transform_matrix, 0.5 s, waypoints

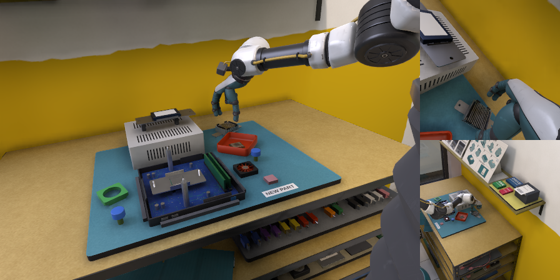R 420 -664 71, 0 0 -100, 82 -57 0, 69, tips 15 5 124, 24 88 125, 7 89 126, -10 41 66, -21 39 60. Base. Camera 233 118 356, 28 -86 -42, -96 -27 -7
matrix: 0.572 0.821 0.000 0.420 0.821 -0.572 -0.005 -0.664 -0.004 0.003 -1.000 0.071; gripper: 0.069; thumb: 0.015 0.005 0.124; index: 0.024 0.088 0.125; middle: 0.007 0.089 0.126; ring: -0.010 0.041 0.066; little: -0.021 0.039 0.060
base: 0.000 0.000 0.000

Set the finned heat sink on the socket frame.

matrix: 0.601 0.799 0.002 0.421 0.799 -0.601 -0.004 -0.663 -0.002 0.004 -1.000 0.053; gripper: 0.059; thumb: 0.015 0.010 0.124; index: 0.024 0.086 0.125; middle: 0.007 0.086 0.125; ring: -0.010 0.042 0.065; little: -0.021 0.039 0.059
